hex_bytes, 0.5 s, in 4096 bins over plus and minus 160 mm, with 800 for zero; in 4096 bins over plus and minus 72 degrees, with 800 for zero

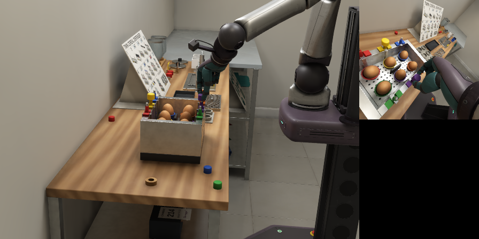R 86 408 1432, -10 99 -2, -30 -1 96, 9, tips 16 31 124, 16 65 125, 6 45 63, -10 42 56, -22 42 51. Base. Camera 593, 1 33 95, 100 -3 0

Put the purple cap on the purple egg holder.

7FA804829800800800FFF7F37AE8167F384B815800800800800800800800800800800800800
